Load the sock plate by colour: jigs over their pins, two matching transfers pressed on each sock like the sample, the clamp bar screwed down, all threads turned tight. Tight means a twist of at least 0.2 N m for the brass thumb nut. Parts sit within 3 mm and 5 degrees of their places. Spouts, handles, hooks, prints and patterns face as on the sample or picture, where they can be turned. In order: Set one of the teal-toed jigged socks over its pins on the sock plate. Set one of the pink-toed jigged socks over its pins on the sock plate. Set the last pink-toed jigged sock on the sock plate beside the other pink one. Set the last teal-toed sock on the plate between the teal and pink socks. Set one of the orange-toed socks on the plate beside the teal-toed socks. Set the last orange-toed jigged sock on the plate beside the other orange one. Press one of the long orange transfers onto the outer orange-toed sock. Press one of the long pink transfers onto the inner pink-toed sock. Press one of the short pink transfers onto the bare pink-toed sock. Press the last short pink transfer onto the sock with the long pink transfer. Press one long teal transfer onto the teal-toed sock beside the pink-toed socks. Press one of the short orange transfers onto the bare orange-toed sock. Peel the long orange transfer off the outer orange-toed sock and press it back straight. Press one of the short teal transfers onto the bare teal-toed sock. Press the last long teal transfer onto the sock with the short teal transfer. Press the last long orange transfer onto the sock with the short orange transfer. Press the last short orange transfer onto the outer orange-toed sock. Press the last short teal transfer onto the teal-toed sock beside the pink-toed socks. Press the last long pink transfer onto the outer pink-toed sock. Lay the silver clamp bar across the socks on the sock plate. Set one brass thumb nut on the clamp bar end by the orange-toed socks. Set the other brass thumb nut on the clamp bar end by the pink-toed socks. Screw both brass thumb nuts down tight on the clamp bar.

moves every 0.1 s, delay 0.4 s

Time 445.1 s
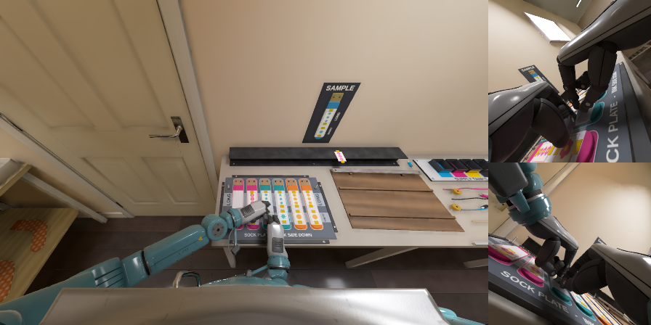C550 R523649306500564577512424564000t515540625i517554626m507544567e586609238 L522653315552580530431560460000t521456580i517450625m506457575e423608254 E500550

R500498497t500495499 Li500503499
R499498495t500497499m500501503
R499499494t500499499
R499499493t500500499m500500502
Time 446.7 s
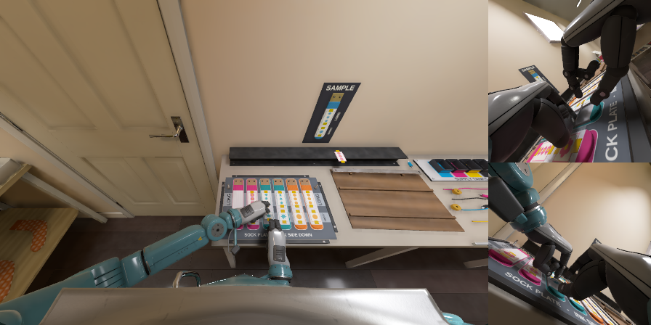C550 R523647300500564577512424564004t516533624i516560625m506544574e588608235 L522652315552580530431560460000t521456580i517448626m506457575e422608254 E500550

hold
Li501510497
hold
hold
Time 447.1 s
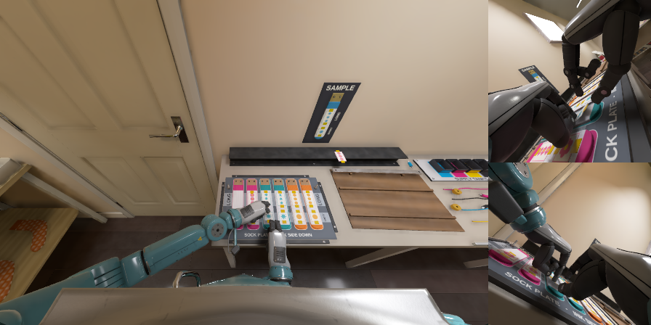C550 R523647299500564577512424564004t516533624i516560625m507544575e588608235 L522652315552580530431560460000t521456580i517448625m506457575e422608254 E500550

R500501502 Li502511496
Li502511496
Li502512496
hold
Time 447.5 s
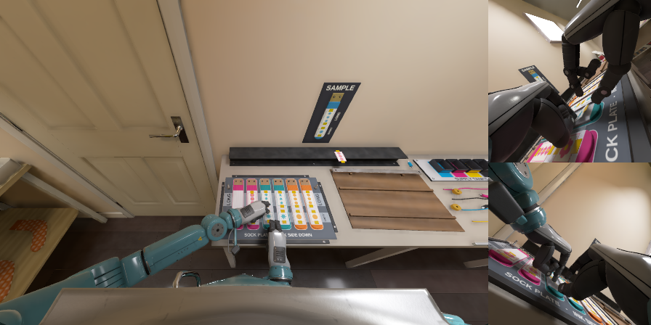C550 R523647299500564577512424564004t516533624i516560625m507544575e588608235 L522652315552580530431560460000t521456580i517449625m506457575e422608254 E500550

hold
R508496500t499497500i499504500 L499508499
R518492501 L500505499i502512495
R530487503t500497500 L502500500
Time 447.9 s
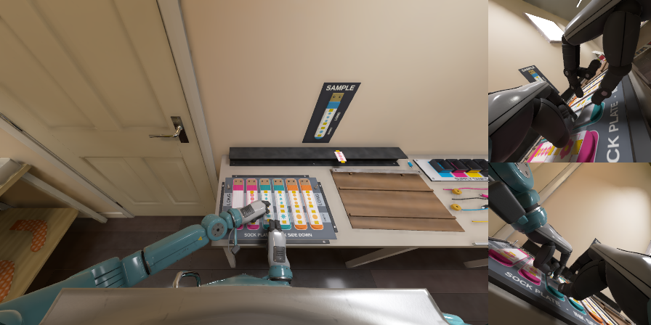C550 R523647299500564577512424564004t516533624i516560625m507544575e587608235 L522652315552580530431560460000t521456580i517451625m506457575e423608254 E500550

R540485506 L502497501
R544487514 L500498502i502510496
R545492523e533476511 L499501502
R545497532 L499505502i501505498
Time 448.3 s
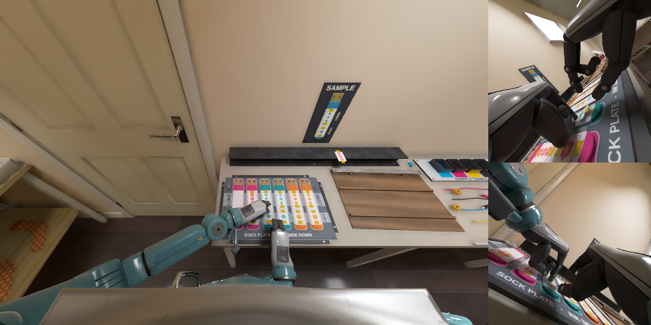C550 R527645299500565576512424564008t515531625i515563625m507544575e591607235 L522652315552580530431560460000t521456580i517452625m506457575e424609253 E500550

R544500536 L498508501i500503498
R544501538 L498507500i499503499
R544500538 L499505500i499500500
R545501539 L501501498i500502499
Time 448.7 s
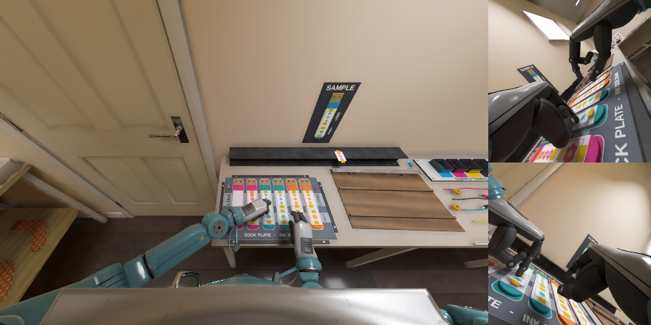C550 R547640307500565576512424564010t515529625i515564625m507544575e609595238 L522651316551581529430559460000t521456580i520459622m506457575e425609252 E500550

R544501538 L501497495i499500500
R544500538 L501497490i499499500
R544500537e508486514 L500500487i499497501
R544500537e505488515 L500504490
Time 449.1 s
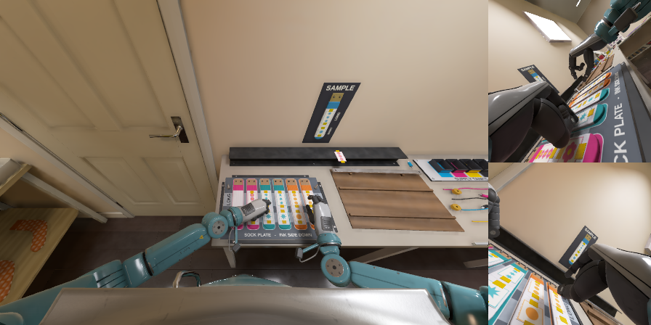C550 R563640321500564577512424564010t515529625i515564625m507544575e615589242 L522652316552580529430559460000t521456580i518458622m506457575e424609252 E500550

R544500537 L499507495
R544500537 L499504498i500498501
R543501537 L500501498
R542501536 L501497494i500498501
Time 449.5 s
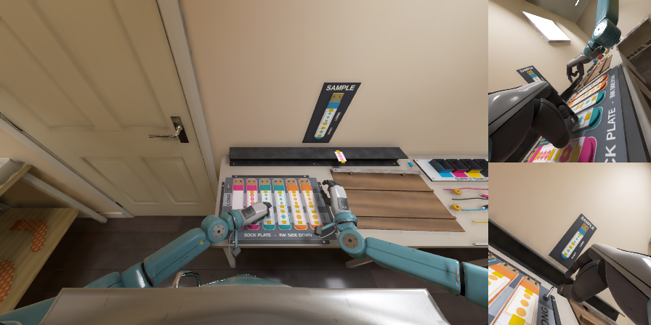C550 R584640339500564577512424564010t515529625i515564625m507544575e620581248 L522651311551581529430559460000t521456580i518456623m506457575e426611245 E500550

R539501533 L501495490i499498501
R529500523 L501498488
R517500514 L500503489i500499500
R507500506 L499507493
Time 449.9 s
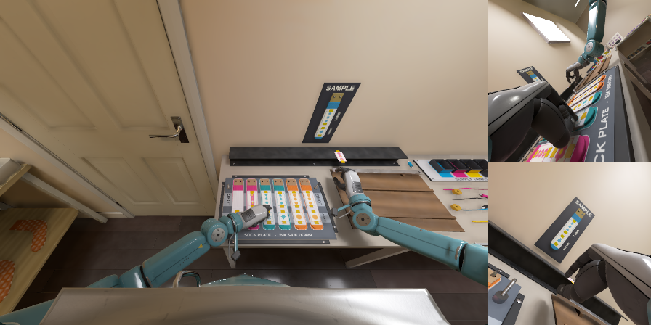C550 R600640352500564577512424564010t515529625i515564625m507544575e620580252 L522652310551581529430559460000t521456580i518453624m506457575e425611245 E500550

R502500502 L498508496
L498504499i500501500
L499501500i499498501
L499495502i499500500
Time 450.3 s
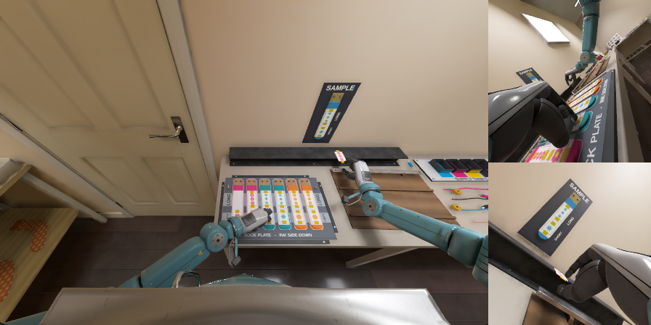C550 R613641363500564577512424564010t515529625i515564625m507544575e616581259 L522651306551581529430559460000t521456580i517452625m506457575e426612240 E500550

L496489505i500503499
L484486514
L471488522
L461491529e461484531
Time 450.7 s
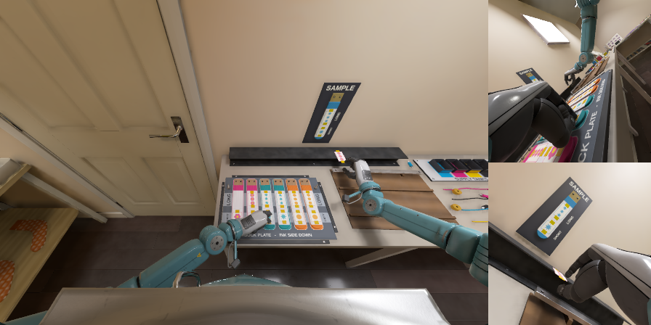C550 R613640363500564577512424564010t515529625i515564625m507544575e616581259 L522652305551581529430559460000t521456580i517449625m506457575e425612240 E500550

L457492532e455476539
L454493534e460474535
L453493535e474481519
L454492534
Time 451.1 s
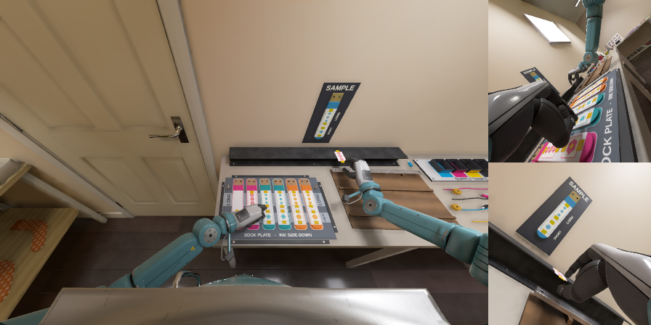C550 R613640363500564577512424564010t515529625i515564625m507544575e616581259 L515648310551581529430559460000t521456580i517453624m506457575e421610241 E500550

L454492533
L455493533
L459493531
L469495523
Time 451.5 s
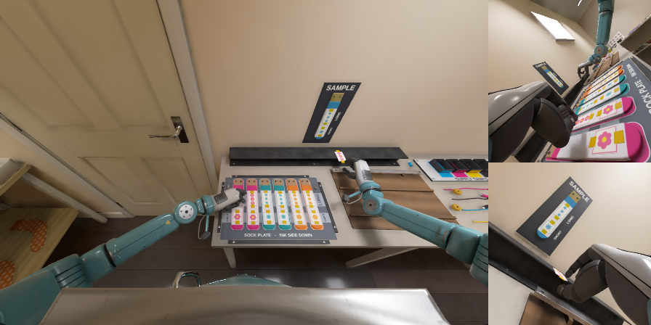C550 R613640363500564577512424564010t515529625i515564625m507544575e616581259 L496644324551581529430558460000t521456580i517453624m506457575e405601254 E500550

L480497514
L491499507
hold
hold
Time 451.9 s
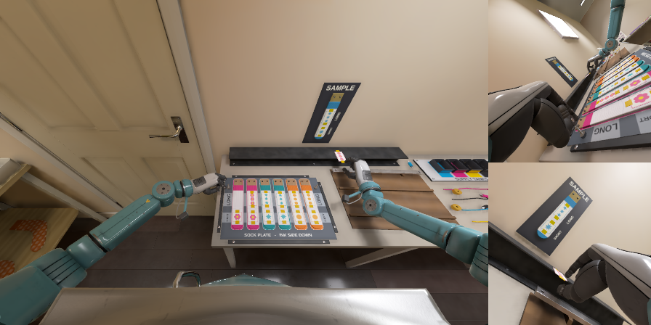C550 R613641363500564577512424564010t515529625i515564625m507544575e616581259 L476641339551581529430559460000t521456580i517453624m506457575e402598257 E500550

hold
L500500500
hold
R500500499
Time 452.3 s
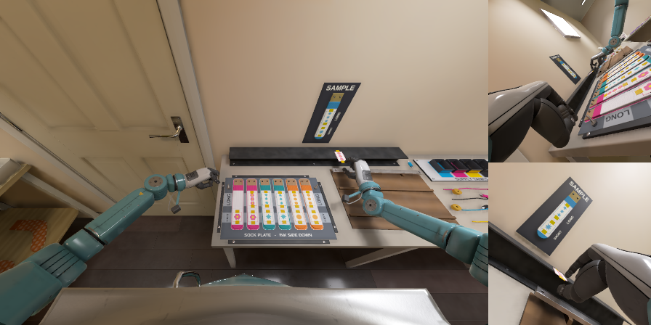C550 R613641363500564577512424564010t515529625i515564625m507544575e616581259 L472640342551581529430559460000t521456580i517453624m506457575e402598258 E500550

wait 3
R500500503
R499500507
R498500512500501500500
R498500514t500504500i500499501
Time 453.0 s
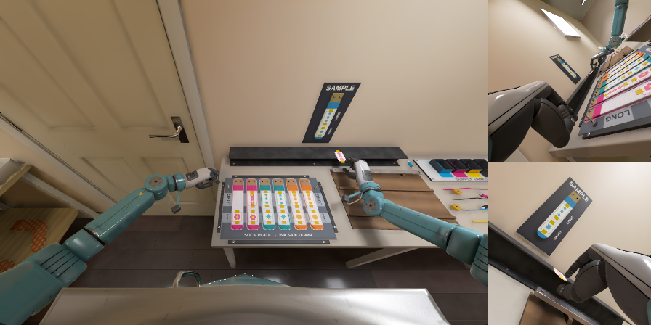C550 R613640363500564577512424564010t515529625i515564625m507544575e616581259 L472640342551581529430559460000t521456580i517453624m506457575e402598258 E500550

R500500512t500506500i501496501
R500499509t500506500i501495500
R500498505t500505500i501493500
R500498502t500505500i501493500
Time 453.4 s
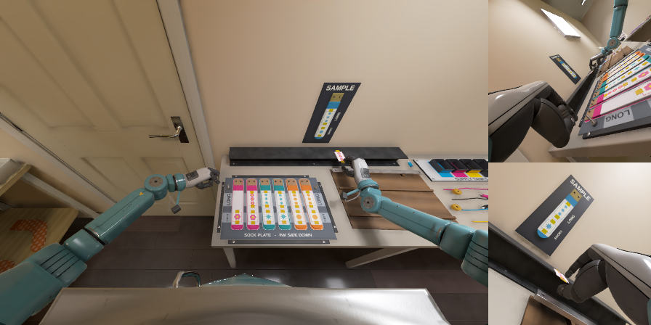C550 R613640367501564577513424564009t515530625i515564625m507544575e614582262 L472640342551581529430559460000t521456580i517453624m506457575e402598258 E500550

Rt499505500i500494500
R500499500t500505500i501493499
R500499500t500505500i500497500
Rt501504498i501494498m500500499
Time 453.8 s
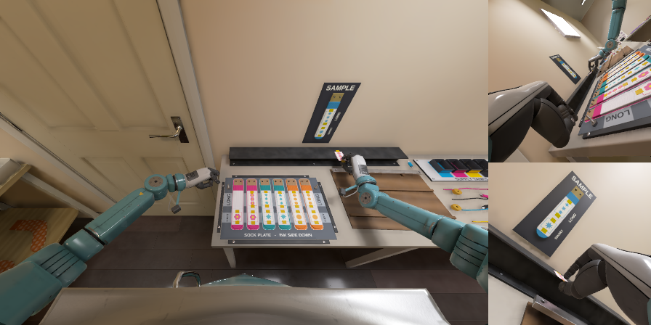C550 R613640370501564577513424564000t515537625i516557626m507544575e613582263 L472640342551581529430559460000t521456580i517453624m506457575e402598258 E500550

Rt500504498i501493498m500500497
Ri501493497
Rm500500497
R500500499m500500497
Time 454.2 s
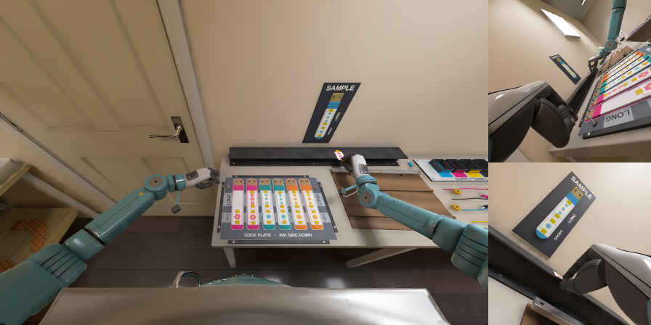C550 R613639370501564577513424564000t515540625i516555626m507544574e613582263 L472640342551581529430559460000t521456580i517453624m506457575e402598258 E500550

R500498500m500500497
R500495501m500500497
R500492502m500500497
R500489504
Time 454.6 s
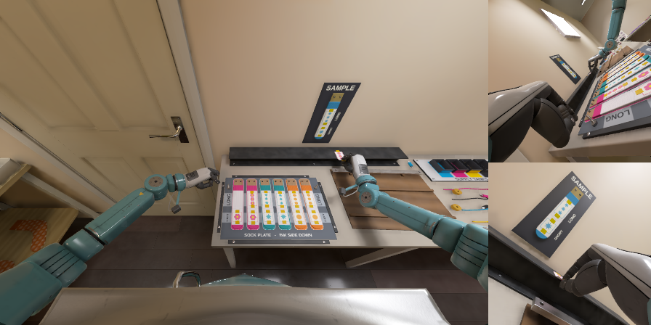C550 R613639370501564577513424564000t515540624i516554626m507544571e613582263 L472640342551581529430559460000t521456580i517453624m506457575e402598258 E500550

R500487505i501496499e505492502
R500484505t501504499m500500499e507490501
R500479504e510489498
R494478501
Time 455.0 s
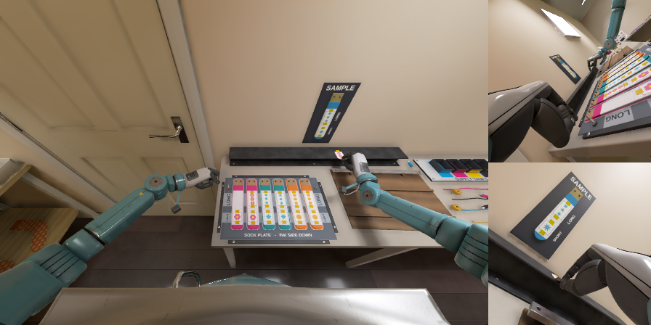C550 R613636371501564576513424564000t515540624i517552625m507544567e614581263 L472640342551581529430559460000t521456580i517453624m506457575e402598258 E500550

R484479496
R470487491
R457495486
R449501484
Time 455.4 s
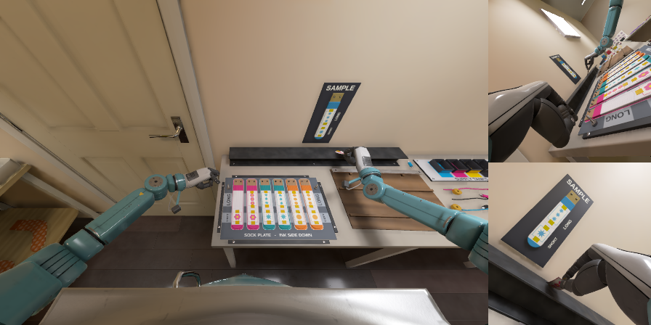C550 R613630372501564576513424564000t515540624i517552625m507544566e617577263 L472640342551581529430559460000t521456580i517453624m506457575e402598258 E500550

R445503482e494510500
R444503482501499500500
R445503483
R445503483
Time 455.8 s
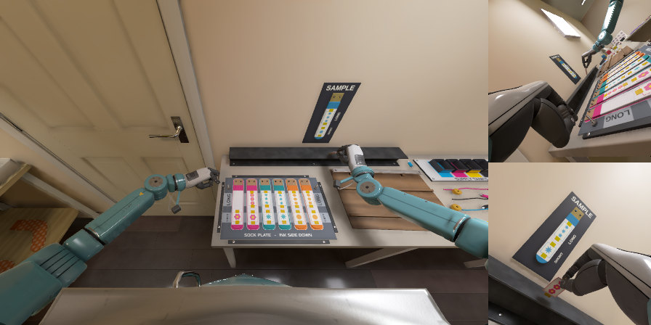C550 R598625368501565576513424564000t515541624i517552625m507544566e620576259 L472640342551581529430559460000t521456580i517453624m506457575e402598258 E500550

R445503482
R445503482
R445503483e475520507
R445503483e472520507
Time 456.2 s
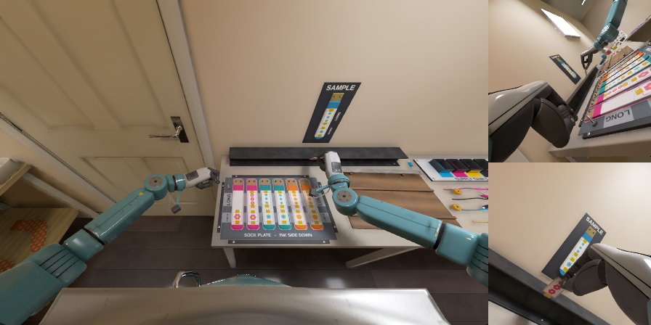C550 R575626361500564577513424563000t515541624i517552625m507544566e616581259 L472640342551581529430559460000t521456580i517453624m506457575e402597258 E500550

R445503483e469521506
R445503482e466521504
R445503482e463520504
R445503482
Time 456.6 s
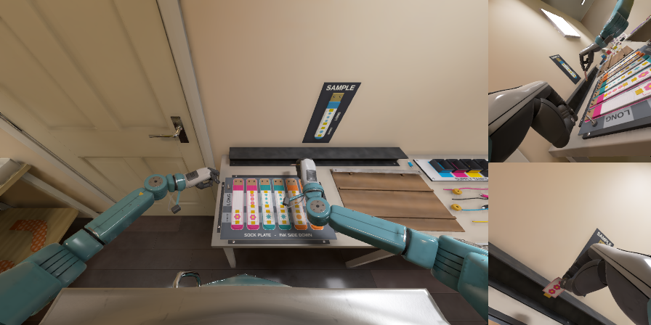C550 R549628352500564577513424563000t515541624i517552625m507544566e604592262 L472640342551581529430559460000t521456580i517453624m506457575e402597258 E500550

R445503482
R445502482
R445503482e454512500
R448505482e456509500
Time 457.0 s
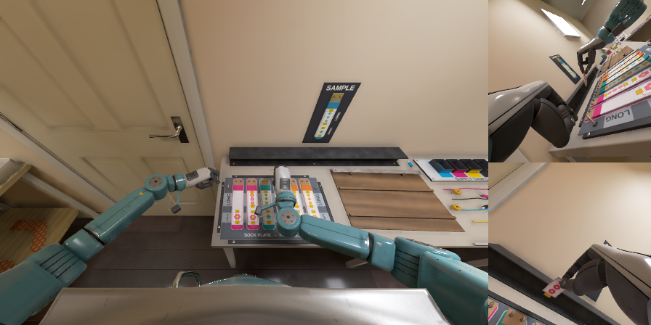C550 R526629345500564577513424563000t515541624i517552625m507544566e588601263 L472640342551581529430559460000t521456580i517453624m506457575e402598258 E500550

R454507482e459506497
R466512482 L504501501499500501500
R481517482 L510502502498500504500
R493522483 L519504504495500508500
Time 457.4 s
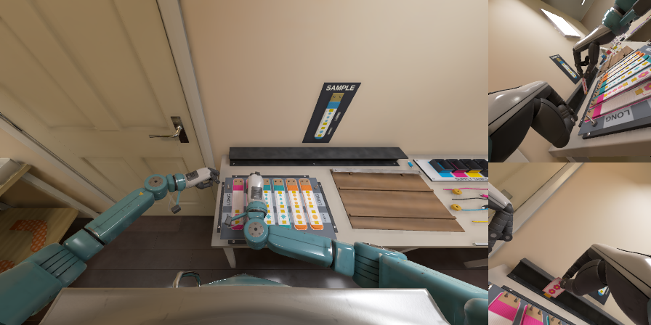C550 R505630338500564577512424563000t515541624i517552625m507544566e574606263 L472640342551581529430559460000t521456580i517453624m506457575e402598258 E500550

R499521487 L527505507493500512500
R501518489 L527505508493500513500e507483534
R500514490 L521504506495500510500e509488526
R500511491 L512502503496500506500
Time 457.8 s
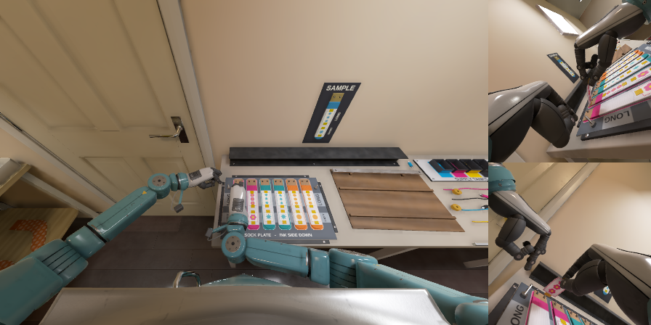C550 R493637329500564577512423563000t515541624i517552625m507544566e559608259 L476642343546585526427553458000t521456580i517453624m506457575e402595262 E500550

R500508493 L505501501
R500505495
R500503497
hold
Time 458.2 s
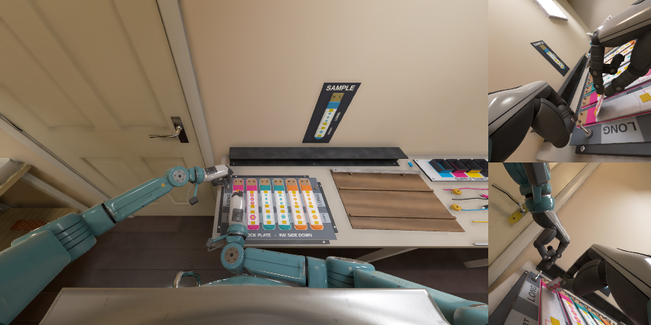C550 R493643325500564577512424563000t515541624i517552625m507544566e558610256 L485644345533592519420538454000t521456580i517453624m506457575e405590273 E500550

hold
hold
L500501496502500498500
R501500499 L501503492503500495500
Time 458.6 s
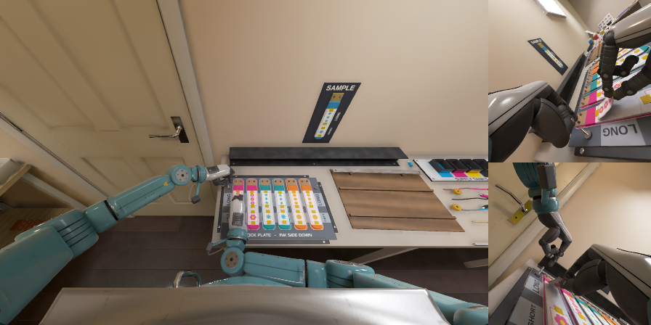C550 R493645324500564577512424563000t515541624i517552625m507544566e558610255 L485644345533593519420538454000t521456580i517453624m506457575e405590274 E500550

R501502498 L502506486505500491500
R501504498 L503508483507500488500
R500506498 L502508483507500488500
R500507497 L501506487506499491500
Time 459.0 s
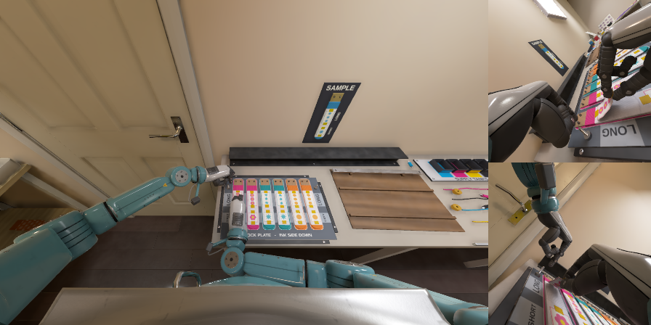C550 R493645324500564577512424563000t515541624i517552625m507544566e558610255 L485644344535592520420540455000t521456580i517453624m506457575e405590273 E500550

R500507497 L501504493504500495500
R500506498 L501502497501500498500
R500504499
L500500500500500500500
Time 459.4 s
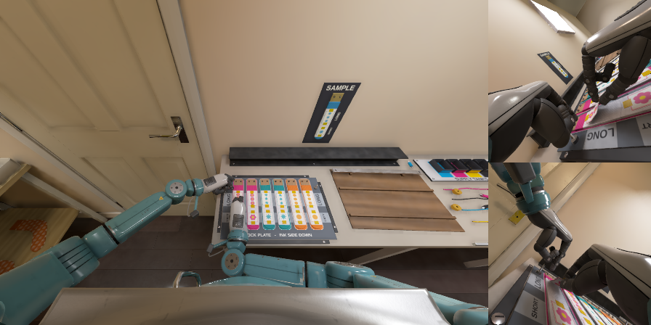C550 R493647323500564577512424563000t515541624i517552625m507544566e557610254 L487646338548583528428556459000t521456580i517453624m506457575e406599262 E500550

hold
hold
R500500500 L503501500
L506503500
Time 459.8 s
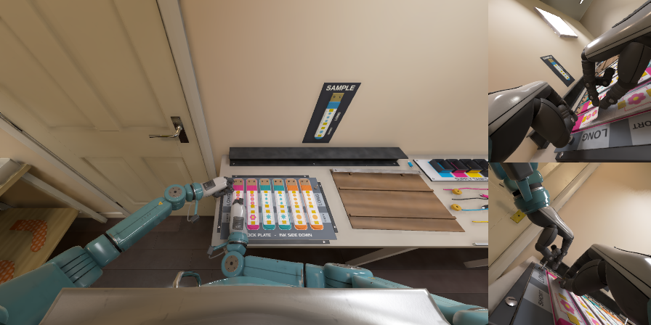C550 R493649322500564577512424563000t515541624i517552625m507544566e556610253 L487647336551581529430559459000t521456580i517453624m506457575e408602257 E500550

L509505500
L511506500
Rt502504499 L510507500
L506507500
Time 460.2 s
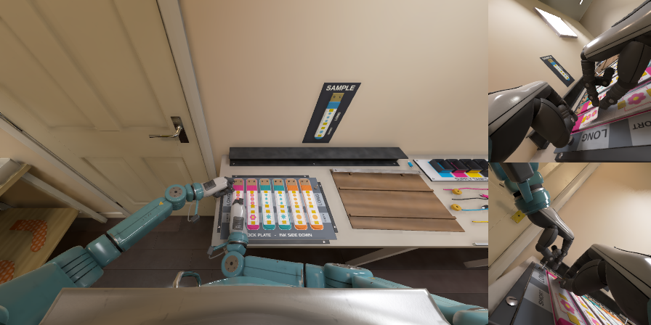C550 R493649322500564577512424563000t515541624i517552625m507544566e557610253 L488647337551581529430559460000t521456580i517453624m506457575e409602258 E500550

L502508500
L500508499
L498509499
Rt501503499i500497499 L497509499
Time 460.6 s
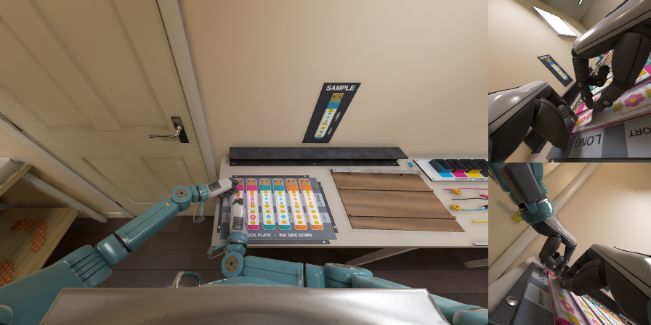C550 R493649322500564577512424563000t516541624i517552625m507544566e556610253 L492650337551581529430559460000t521456580i517453624m506457575e412603258 E500550

Rt500501500i500499500 L497509499
Rt500499500i500501500 L497509499
R500499501i500501500 L498509499
R500498501t500498500i500502500
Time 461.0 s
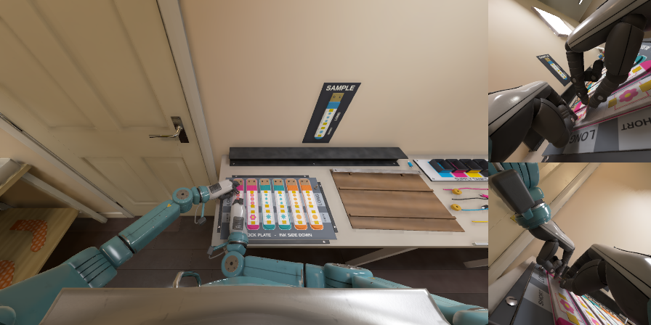C550 R493649322500564577512424563000t516541624i517553625m507544566e556610254 L492652337552580530430559460000t521456580i517452625m506457575e415604258 E500550

R500498500t500497500i500503500
R500498500t500494500i499506500m500500501 Li501504499
R500498499t500493500i499506500m500499503
R500498498t500494499m500498504
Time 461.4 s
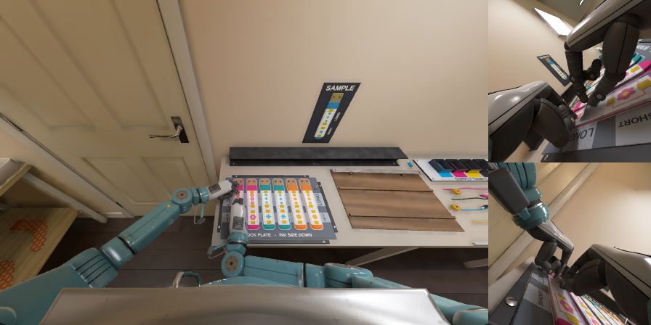C550 R493649322500564577512424563000t516539624i517554626m507544566e556610254 L491653337552580530430560460000t521456580i517450625m506457575e415605258 E500550

R500499497t499496499m500499504 L499509500i501505498
R499499496m500499503
R499499495m500500502 Li501506498
R499499494m500500502 Li501507498
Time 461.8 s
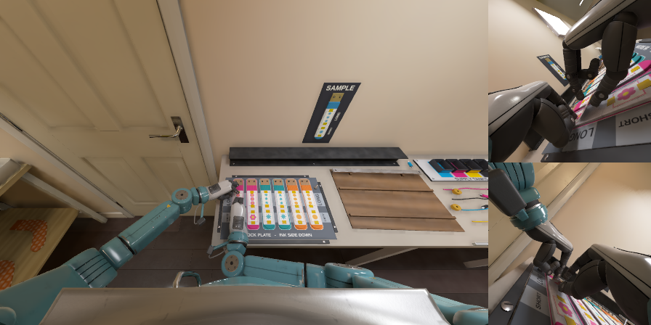C550 R494648322500564577513424563004t516532625i516560625m507543569e557610254 L491653336552580530431560460000t521456580i517450625m506457575e415605257 E500550

R500499496t500502501
R500500497m500501502e502500502
R500500495 Li501508497
R500500492
